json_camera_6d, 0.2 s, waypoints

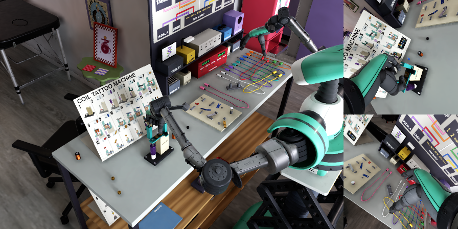R 405 -319 1538, 0 77 64, -85 -34 40, 96, tips 15 -12 123, 21 106 124, 4 106 125, -13 107 122, -28 104 102. L -54 66 1323, -6 83 56, 16 56 -81, 7, tips 18 -31 106, 18 -63 107, 7 -43 72, -10 -39 63, -21 -39 58. Base. Camera 1950, 0 -76 -65
{"right": {"position": [0.405, -0.319, 1.538], "rotation": [-0.526, 0.547, -0.651, -0.850, -0.337, 0.404], "gripper": 0.096, "thumb": [0.015, -0.012, 0.123], "index": [0.021, 0.106, 0.124], "middle": [0.004, 0.106, 0.125], "ring": [-0.013, 0.107, 0.122], "little": [-0.028, 0.104, 0.102]}, "left": {"position": [-0.054, 0.066, 1.323], "rotation": [0.986, -0.042, 0.161, 0.156, 0.562, -0.812], "gripper": 0.007, "thumb": [0.018, -0.031, 0.106], "index": [0.018, -0.063, 0.107], "middle": [0.007, -0.043, 0.072], "ring": [-0.010, -0.039, 0.063], "little": [-0.021, -0.039, 0.058]}, "base": [0.000, 0.000, 0.000]}

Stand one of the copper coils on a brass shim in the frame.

{"right": {"position": [0.405, -0.319, 1.538], "rotation": [-0.526, 0.547, -0.651, -0.850, -0.337, 0.404], "gripper": 0.096, "thumb": [0.015, -0.012, 0.123], "index": [0.021, 0.106, 0.124], "middle": [0.004, 0.106, 0.125], "ring": [-0.013, 0.107, 0.122], "little": [-0.028, 0.104, 0.102]}, "left": {"position": [-0.054, 0.065, 1.323], "rotation": [0.986, -0.042, 0.161, 0.157, 0.562, -0.812], "gripper": 0.007, "thumb": [0.018, -0.032, 0.106], "index": [0.018, -0.063, 0.107], "middle": [0.007, -0.043, 0.074], "ring": [-0.010, -0.040, 0.065], "little": [-0.021, -0.039, 0.059]}, "base": [0.000, 0.000, 0.000]}
